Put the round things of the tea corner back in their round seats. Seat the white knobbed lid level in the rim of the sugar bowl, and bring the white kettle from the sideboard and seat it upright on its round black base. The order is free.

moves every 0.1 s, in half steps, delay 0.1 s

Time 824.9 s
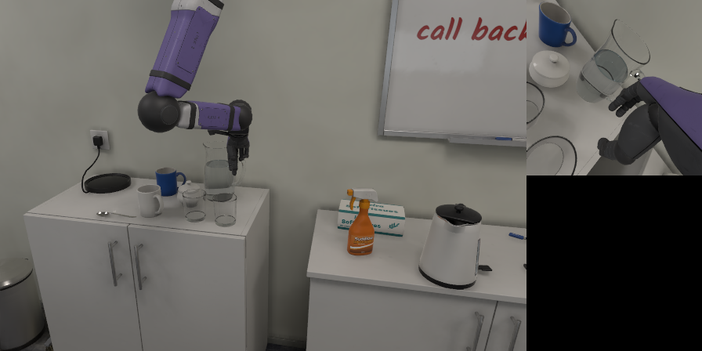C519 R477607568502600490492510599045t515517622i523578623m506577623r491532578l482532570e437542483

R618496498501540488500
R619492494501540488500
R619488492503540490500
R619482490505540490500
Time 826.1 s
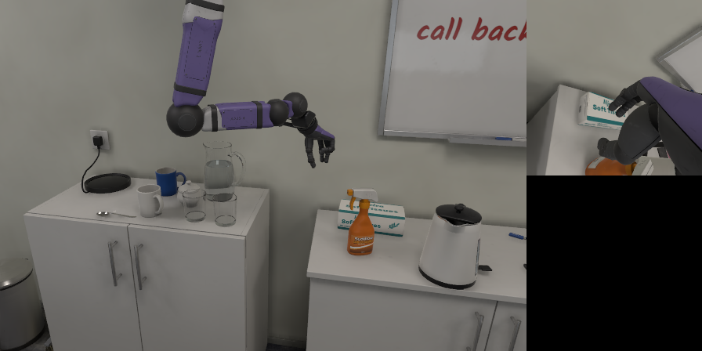C519 R548596559513599495571494571045t515517622i523578623m506577623r491532578l482532570e449551509

R607464461508540495500
R607462457506540494500
R605462453506540494500
R600464451506540496500
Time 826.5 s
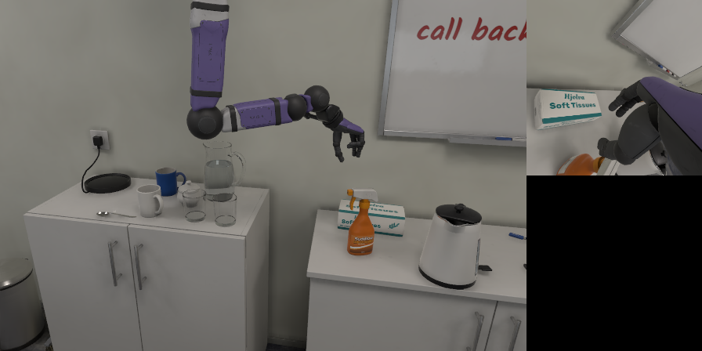C519 R570588551516599496587488547045t515517622i523578623m506577623r491532578l482532570e462554513

R600462447506540498500
R598462443506540498500
R598460441506540500500
R595460436506540502500
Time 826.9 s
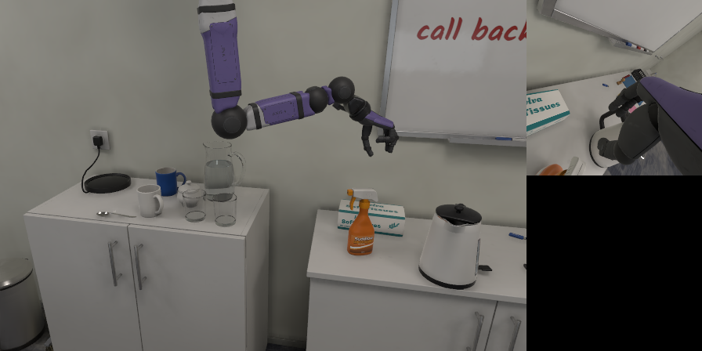C519 R591581541516599497597485520045t515517622i523578623m506577623r491532578l482532570e478554517

R595456436506540502500
R589456432506540504500
R589454430508540505500
R587454428510540505500
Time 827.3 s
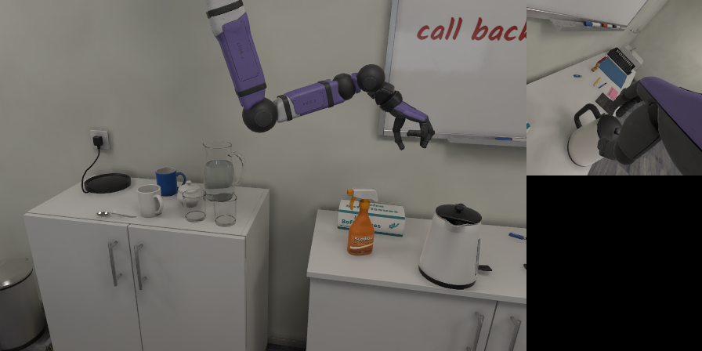C519 R610572527513599498599487491045t515517622i523578623m506577623r491532578l482532570e500550522

R583454430510538505500
R575458435508534505500
R564464444506530502500
R547472457506522502500
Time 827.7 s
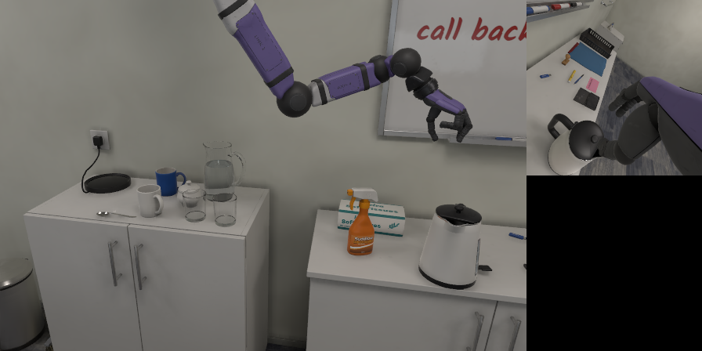C519 R627563513510599503593492464045t515517622i523578623m506577623r491532578l482532570e523539523

R532480470504516502500
R517490483
hold
hold
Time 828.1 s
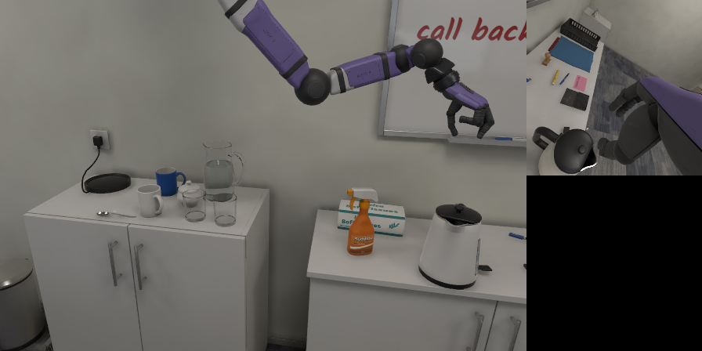C519 R634558506509600504588494452045t515517622i523578623m506577623r491532578l482532570e533531523

hold
hold
Rt500494501i500509499m500504500r500500501
Rt499476502i500527494m500517499r499505511l500503506
Rt499459494i499542484m499534493r494540535l494520526
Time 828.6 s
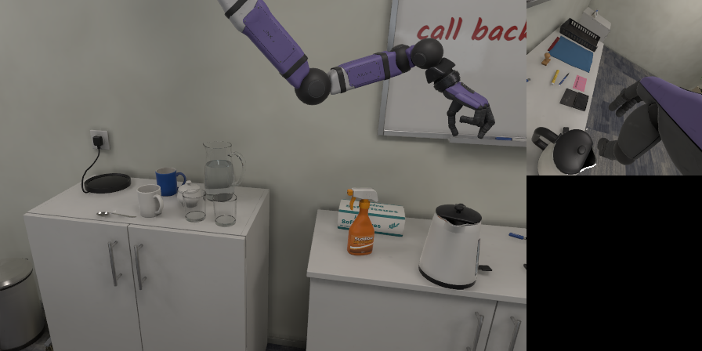C519 R634559506509600504588494452048t514516622i523580623m506578623r491532579l482532571e533531523

Rt501455483i498537482m498546483r493581529l487557530
Rt501469482i498526482m498533484r496588507l488579506
Rt500486488m499517490r501556490l492566485
Rt500496494m500508493r503522490l497535478
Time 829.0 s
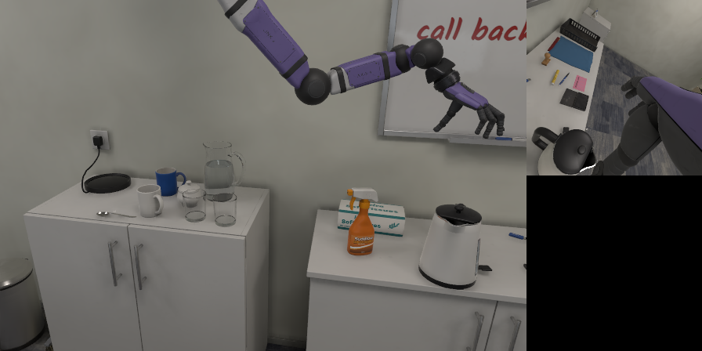C519 R634559506509600504588494452093t515467611i522625604m504624609r485605614l470586603e532531523

Rm500505496r502511493l500514485
hold
R500506500l501503495e500508500
R500518500e500518500
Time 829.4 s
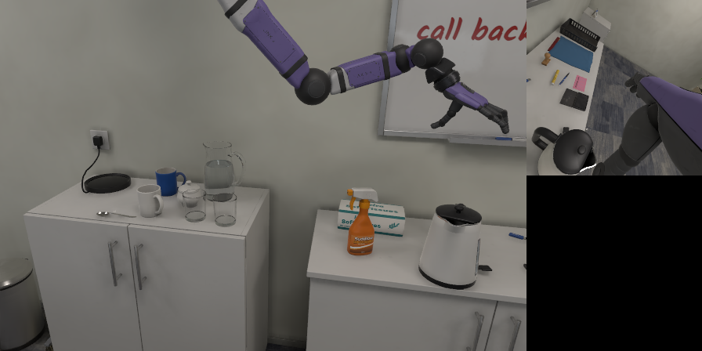C519 R634559506509600504588494452093t515464605i521630599m504632603r487631601l468622579e532531523

R500530500e500532500
R500540500e500540500
R500550500e496548498
R500556500e492550497
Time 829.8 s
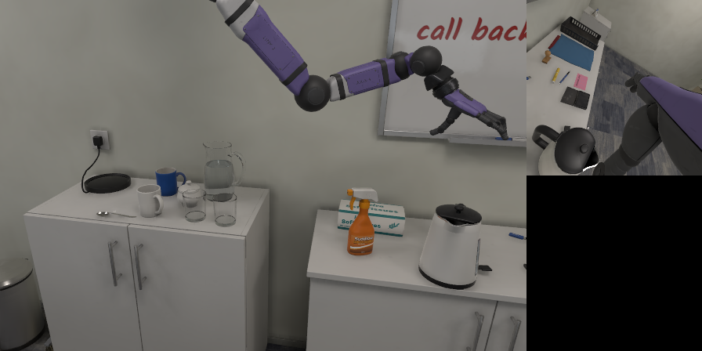C519 R634564506509600504588494452093t514464605i521630599m504632603r487633600l468624577e532537523

R500552500e494548498
R500544500e498544500
R500538500e502542500
R500540500e502542500
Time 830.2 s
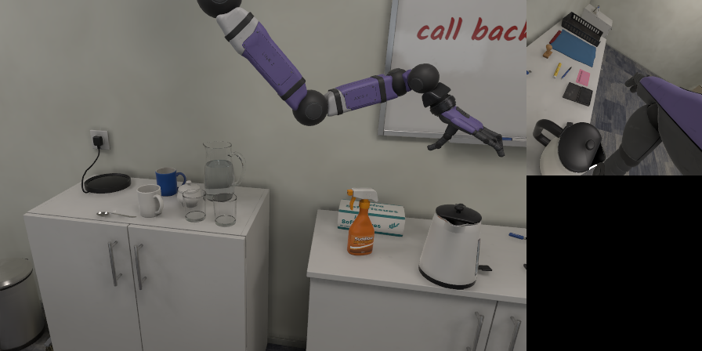C519 R634575506509600504588494452093t514464605i521630599m504632603r487633600l468624577e531547522

R500542500e500544500
R500544500e500544500
R500544500e500544500
R500544500e498544500
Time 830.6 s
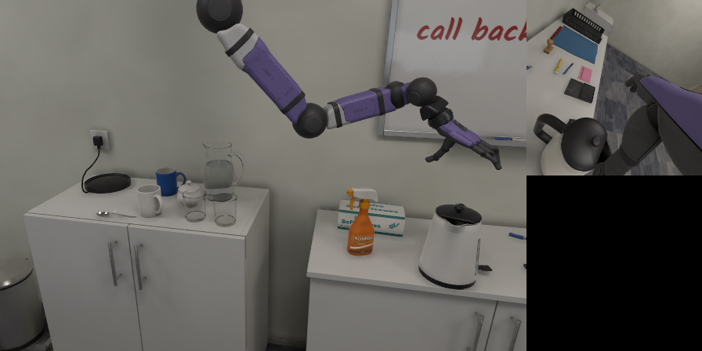C519 R634584506509600504588494452093t514464605i521630599m504632603r487633600l468624577e532556522

R500542500e498542500
R500540500e500540500
R500538500e502540500
R500540500e500542500
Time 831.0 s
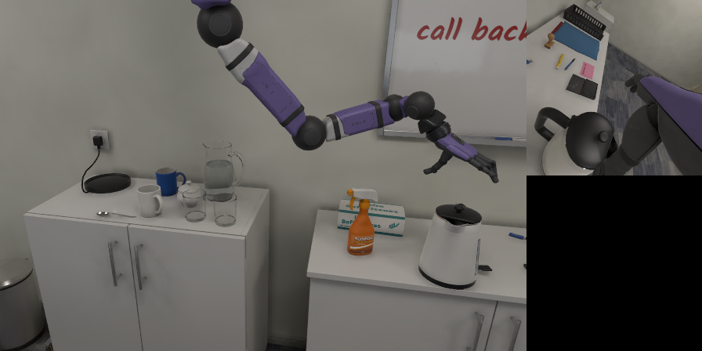C519 R634593506509600504588494452093t514464605i521630599m504632603r487633600l468624577e531565522

R500540500e500542500
R500534500e504538500
R500522500e506530502
hold
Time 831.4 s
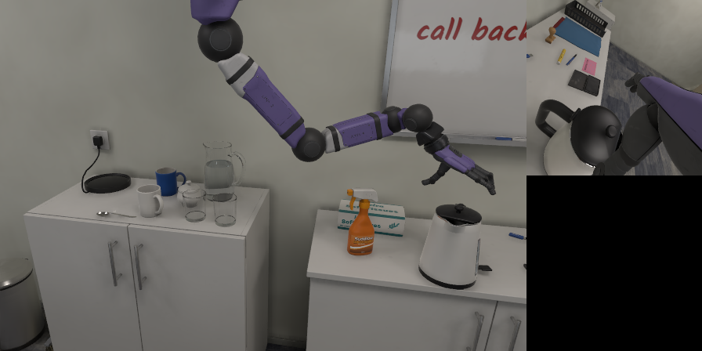C519 R634601506509600504588494452093t514464605i521630599m504632603r487633600l468624577e532573523

hold
hold
hold
hold
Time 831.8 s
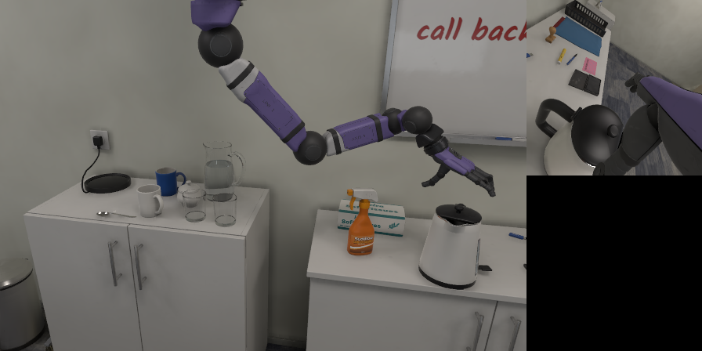C519 R634602506509600504588494453093t514464605i521630599m504632603r487633600l468624577e533575523

R502506498502508500500t500501500r500499501l500499501
R506510494504518502500r500498501
R511514493504526502500t501503503i500498502m500499501
R513518491504532502500t501500500i500500501m500500501r500498501l500499501
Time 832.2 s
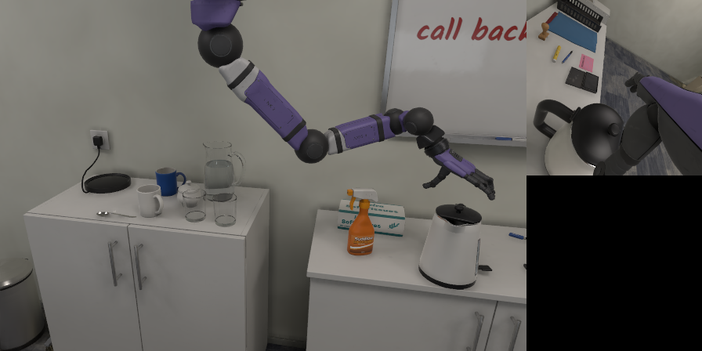C519 R635603506508600505584496445093t514465606i521630599m504632603r488631601l468623578e534574523

R511520489504534502500i500498502m500498502r500499501
R511520491504534504500i500499500m500499500r500499501
R509520493504534502500i500498502m500498502l501499502
R504520496504534500500i500501500m500501500r500499501l501500501
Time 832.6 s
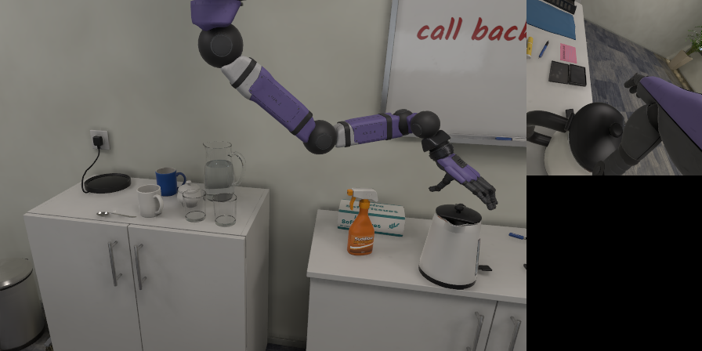C519 R637607504508600506568499427093t515465606i521628601m504630604r488630602l468622579e540567526

R500520496502536498500t500503503i500499501m500499501
R500520498502536498500t500501500r500499501l500500501
R502520500502534498500t500503502i500497502m500498501
R502522500502534498500t500501500i500498502m500497502r500499501l500499501
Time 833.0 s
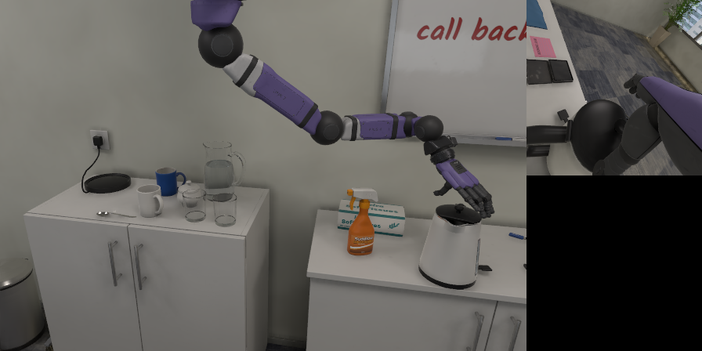C519 R637611503510599506547500412093t515467607i521627602m504630605r488629603l469622580e544561529

R502524500500534498500t500504503i500498502m500499501r500499501
R500526500500532498500t500501501m500498503r500498502l501499502
R498524500500524500500t500504503i500498501m500499500
R498518500500514500500t500499499i500499500m500498501
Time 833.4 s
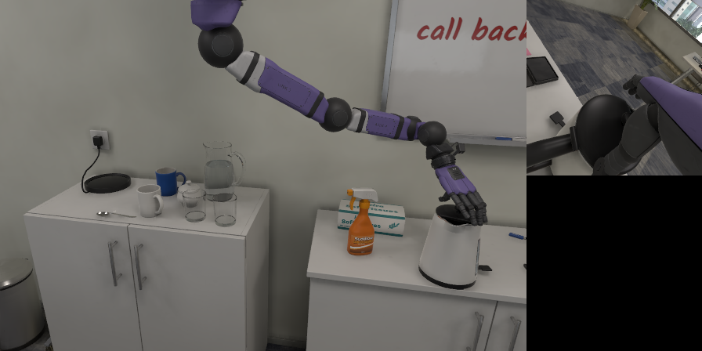C519 R638616503513599503525500403093t515469609i521625604m504627608r488627604l469620582e550552532

R500510500500506500500m500499501
hold
hold
Rt500503502i500498502m500496503r500496504l501496504
Rt500504505i500498503m500495504r500495504l501496505
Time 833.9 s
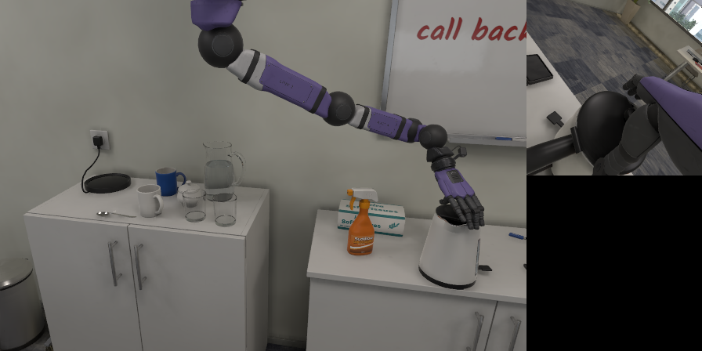C519 R638618503513599503521500402093t515469609i521624604m504626609r488626605l470620582e552548532

Rt500504505i500497503m500495504r500494505
Rt500504504i500496504m500496504r500494505l501497503
Rt500505503i500495504m500495504r500494504l501496504
Rt500504502i500495504m500495504r500493504l501496504
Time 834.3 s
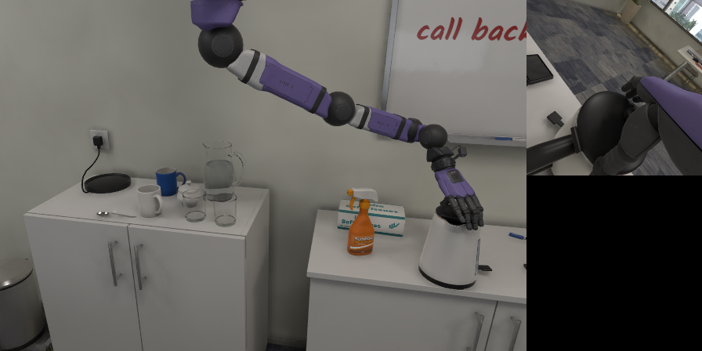C519 R638618503513599503521500402093t515473614i521621608m504620613r488620611l471615587e552548532

Rt500499499i500494504m500494504r500493504l500496504
Rt500497498i500494504m500494504l500496504
Rt500497498i500495504m500494504r500501499l500496504
Ri500495503m500494503l500495503
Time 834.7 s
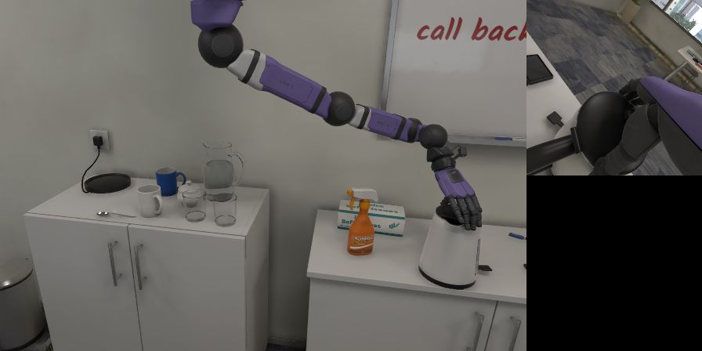C519 R638618503513599503521500402093t515473614i521614613m504613619r488614615l471610592e552548532

Ri500495503m500494503l500494504
Rt500506503i500494502m500497500l500494504
Rt501520510i500487504m500493501r500499501
Rt502534512i500480505m500489501r500497502
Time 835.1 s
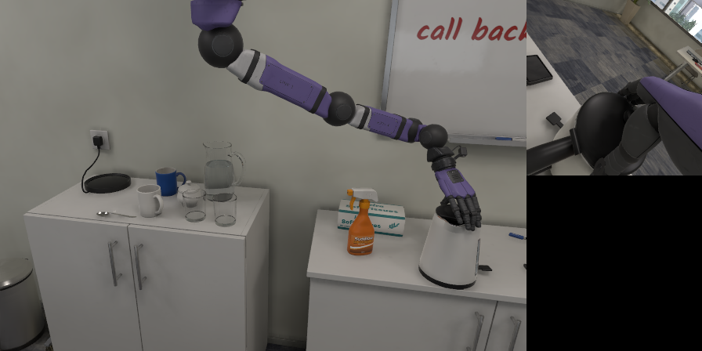C519 R638618502513599502521500402093t515473614i521610616m504609621r488615613l471603597e552548532

Rt502535510i499478505m500487502r500496502
Rt502534508i499475506m500483503r500495502l500499501
Rt502538504i499472507m500481503l500497502
hold
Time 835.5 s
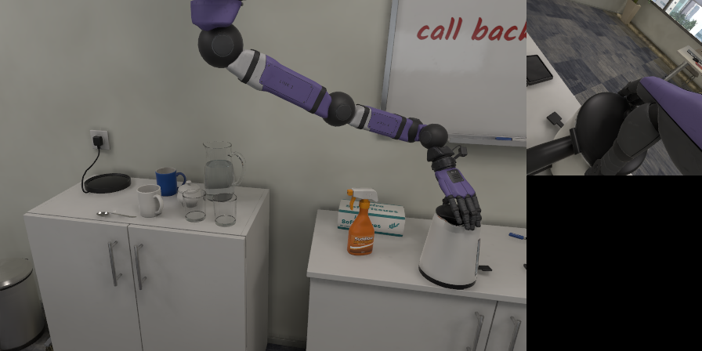C519 R638618502513599503521500402093t515481619i521609616m504608621r488612615l471601599e552548532

Rt501537504m501481503
hold
R500502500502492500500
R500502498502484502500
